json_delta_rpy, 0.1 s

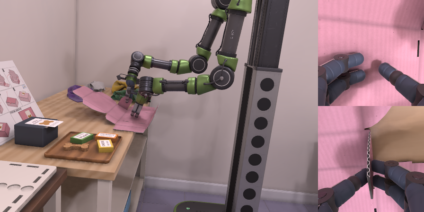R 557 -107 63, 13 0 -99, -2 -100 0, 0, tips 0 -7 144, 12 7 146, -12 7 146. L 493 0 25, 31 -37 -88, -11 -93 36, 18, tips 0 19 145, 12 -18 146, -12 -14 144. Base. Camera 310 1495 414, 4 -97 -22, -99 -6 8

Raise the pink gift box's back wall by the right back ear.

{"right": {"position": {"x": -5.3, "y": 1.3, "z": -4.5}, "rotation": {"roll": 0.2, "pitch": -2.5, "yaw": -1.4}}, "left": {"grip": 0.30}}
